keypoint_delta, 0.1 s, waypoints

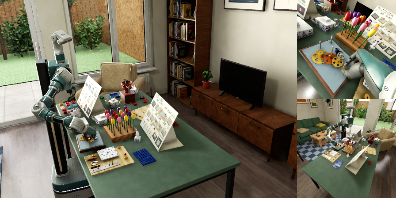R -454 950 1606, -17 96 20, 72 -2 69, 2, tips 16 35 125, 16 60 125, 7 44 67, -10 41 59, -22 40 54. Base. Camera 1787, -1 38 92, 100 4 0

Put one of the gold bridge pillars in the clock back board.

R500519500503500502496500496t501507498i501494498m500500500r500500500l501500500 B500500500
